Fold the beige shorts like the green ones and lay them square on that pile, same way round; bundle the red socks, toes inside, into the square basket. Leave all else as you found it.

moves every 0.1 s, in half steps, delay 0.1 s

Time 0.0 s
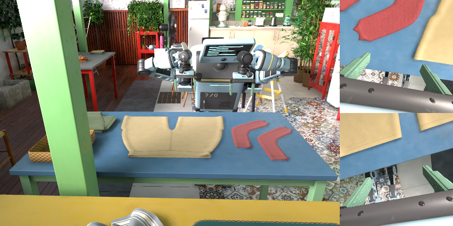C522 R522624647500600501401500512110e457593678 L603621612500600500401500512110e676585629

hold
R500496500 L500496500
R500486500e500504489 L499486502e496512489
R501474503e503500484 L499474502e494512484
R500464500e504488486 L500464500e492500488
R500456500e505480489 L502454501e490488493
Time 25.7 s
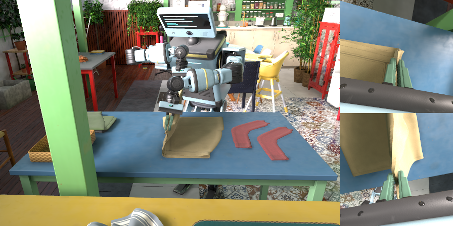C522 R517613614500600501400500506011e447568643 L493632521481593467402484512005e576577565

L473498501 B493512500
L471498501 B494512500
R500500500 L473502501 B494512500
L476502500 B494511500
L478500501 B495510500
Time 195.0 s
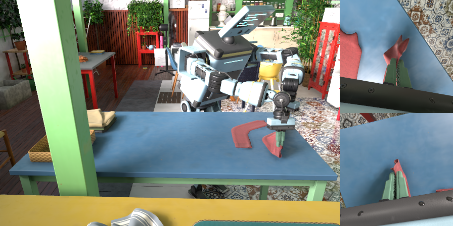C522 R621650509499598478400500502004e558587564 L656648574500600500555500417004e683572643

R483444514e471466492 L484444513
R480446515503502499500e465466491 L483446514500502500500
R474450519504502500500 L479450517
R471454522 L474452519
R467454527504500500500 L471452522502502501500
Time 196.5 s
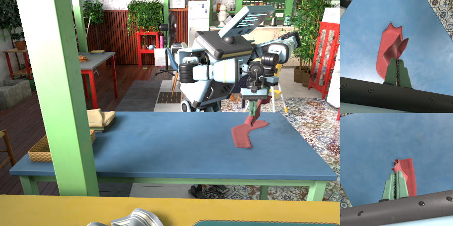C522 R591622533499599489400500509004e517574561 L629620596500600500549500413004e682549649

R450498539507504499500 L454498535500504500500e484484497
R450500539507504499500 L455498537500504500500e483480499
R448500539506504501500 L455498537502504501500
R450500539506502501500 L456500536
R453502538506502501500e447498521 L457502534499502502500
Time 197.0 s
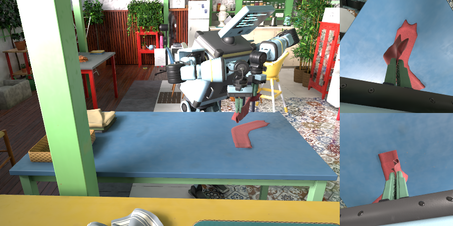C522 R578621543499600494401500512004e505575565 L618620605500600501547500412004e678546649

R454504535506502501500 L460502531499502502500
R460504531506502501500 L466502529500502500500
R467504525504502500500 L473502523500502500500
R474504519504502500500 L477504518
R483502514 L484504513
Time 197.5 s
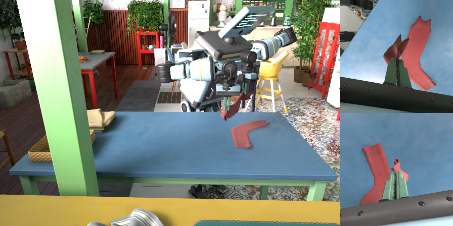C522 R567622552500600499401500513004e493576570 L608620613500600500545500411004e674544647

R490502509 L491502507
L497500503
hold
L500500500
R500500500
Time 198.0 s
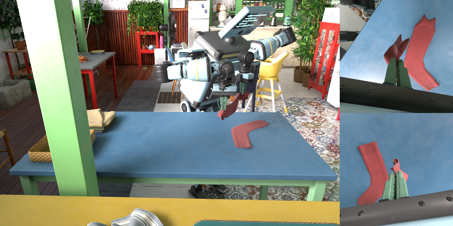C522 R564622554500600500401500514004e491576572 L606621615500600500545500411004e673544646

hold
hold
hold
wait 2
R500504500 L500504500
R500510500 L500510500
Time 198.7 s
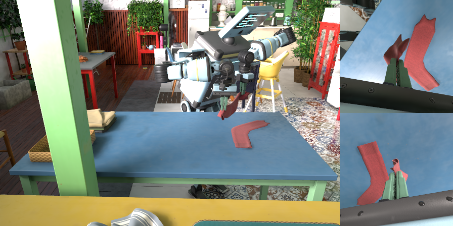C522 R564622554500600500401500514004e491576572 L606621615500600501545500411004e673544646

R500518500 L500518500500502500500e497500497
R503524499 L502524501
R505530498 L504530500
R508536497500498500500 L509534500
R515532491499498497500 L514532493
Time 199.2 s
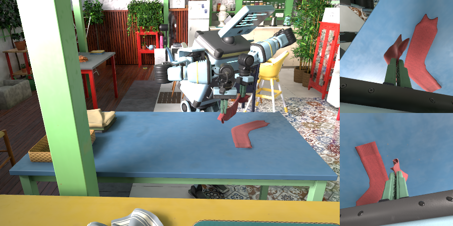C522 R565629554500600501401500514004e491578571 L606627615500600501544500410004e672546645

R518530488 L518530488
R523528486 L524530484
R527528483 L527528483
R528526481 L526526481
R525526483 L525528483
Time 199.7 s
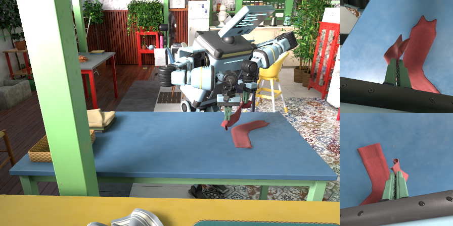C522 R570636551500600500401500513004e496580569 L612634612500600501544500410004e675551644

R525526483 L524528484
R524526484 L524526484
R524528484 L524526484
R525526483 L524528484
R524526484 L524528484
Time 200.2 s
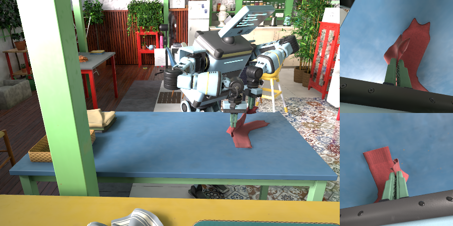C522 R577643546500600500401500513004e503583566 L618642607500600501544501410004e678556644

R524528484 L524528484
R524528484 L524528484
R524528484e530504491 L523528482
R522528484 L524528484
R525526483 L524528484
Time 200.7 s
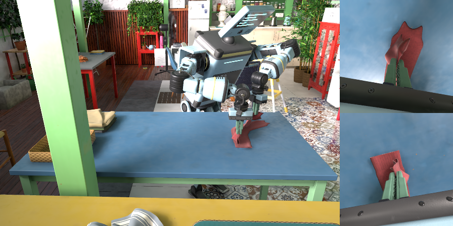C522 R584652541500600500401500513004e512586563 L625650602500600500544501410004e681563644

R524526484 L524526484
R524524484 L524526484e503512499
R521522487 L519522486
R515520491 L513518490
R509514493 L509514493
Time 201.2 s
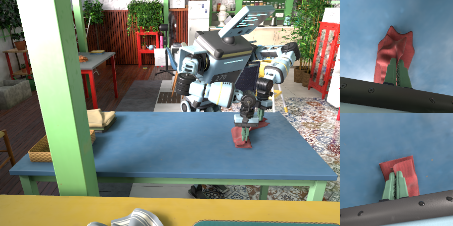C522 R590659537500600500401500513004e519590561 L631657598500600500544500410004e682567644

R506508496 L506510496
L503504499
hold
R500500500
hold
R500502500
R498508499 L500508500
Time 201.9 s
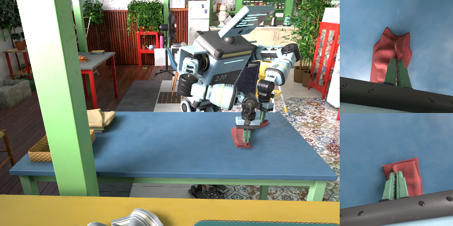C522 R591660536500600500401500513004e520590561 L632659597500600500544500410004e682568644

R499514497501500503500 L500514500499498497500
hold
R500504500 L500502500500500500500
L500500500
hold
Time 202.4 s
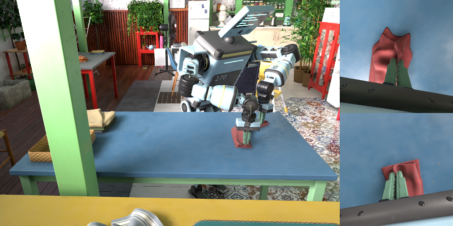C522 R591662536499600500401499513004e521591561 L633661597501600500545500411004e682569643

hold
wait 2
R507500499498502499540 L503500493500500500540
R516500498499502497540 L508502486500500500540
R520498498501500498540 L509500484500500500540
R518496499 L507498483499500502532
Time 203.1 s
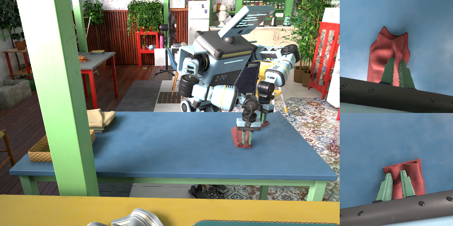C522 R593662536500600500401500513034e523591561 L634661595500600500545500411026e682570643

R513492499 L506492487
R509488500 L505488493
R505490498 L502490494
hold
hold
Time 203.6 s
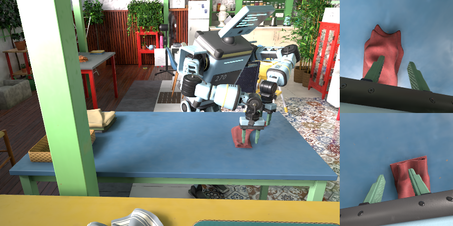C522 R596660536500600500401500513052e525591561 L635659593500600499545500411051e682569643

hold
R499494502 L502494501501502498500
R498486504 L502486501501506498500
R498472506500498500500 L503472499500510500500
R497460507499496502500e492476499 L504462500502514501500
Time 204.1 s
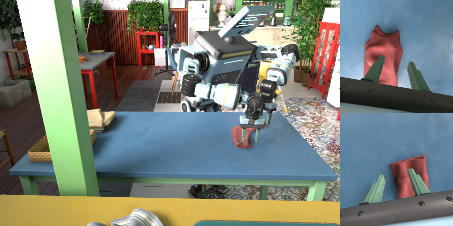C522 R596658536500600500401500513052e525590561 L635657593500600500542500409051e682568643

R492452509499496502500 L504458500502520501500
R483454514500494500500 L504464500500524500500
R471460518500492500500 L504472502500526500500
R457464518500492500500 L503480503500528500500
R443466521502492501500 L504486506500528500500
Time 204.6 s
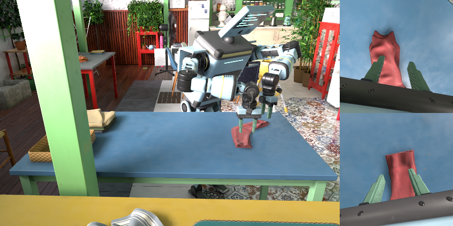C522 R591646540500600499400500507052e519585561 L636647593500600500522500403051e684564645

R430468522502492501500 L504486506500530500500
R418474523500492500500 L503488508500530500500
R408478526500494500500 L502492510501528498500
R403480528499492502500e410486542 L502492512501528498500
R403482528501492503500e411486549 L504492511500530500500e508492508
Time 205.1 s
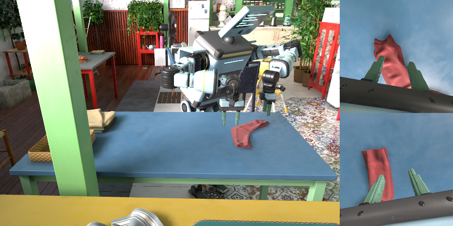C522 R570638546500600499400500500052e499582567 L637644595501600500495500400051e686563647

R403486528502492501500 L504494511500530500500
R406490527500492500500 L502496510500528500500
R411496529502492501500 L502502510502528501500
R417498530502492501500 L505498509499528502500
R419500530501492503500 L505500509497530503500
